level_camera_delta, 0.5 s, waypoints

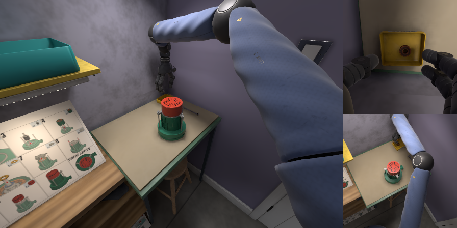R -38 410 867, 1 100 1, -68 1 -74, 73, tips 0 -47 176, 15 46 177, -15 50 179. Base. Head -8 36. Camera 535, 0 60 80, 100 0 0

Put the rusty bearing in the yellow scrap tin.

R533422470500500500498t500500500i500500500m500496498 B500500500 E500500
